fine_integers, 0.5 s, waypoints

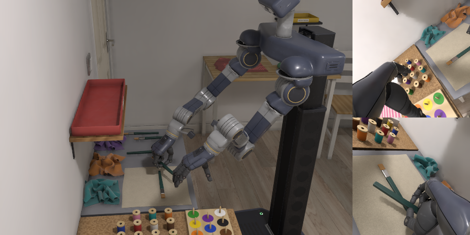R 536 36 44, 0 1 -100, 92 40 0, 4, tips 17 33 107, 18 58 109, 6 44 65, -10 41 58, -22 41 52. L 480 335 182, 0 0 -100, -99 11 0, 96, tips 15 12 123, 21 -106 124, 4 -106 125, -13 -107 122, -28 -104 102. Base. Camera 751 1352 942, -18 -88 -44, -98 20 0
53615,3616,4442,-17266,-26222,-86,359,1743,3273,10664,1843,5815,10856,648,4448,6480,-966,4146,5792,-2183,4145,5220,47955,33499,18188,20931,-23402,10,9600,1505,1199,12309,2111,-10567,12423,402,-10620,12530,-1254,-10689,12154,-2815,-10437,10222,0,0,0

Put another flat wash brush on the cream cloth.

52668,7214,4509,-21496,-22904,6,5,1716,3546,10476,1937,5265,10584,649,4457,6482,-982,3991,5919,-2157,4148,5208,47964,33530,18177,21007,-23331,66,9600,1504,1199,12309,2111,-10567,12423,401,-10620,12530,-1255,-10689,12155,-2816,-10437,10222,0,0,0
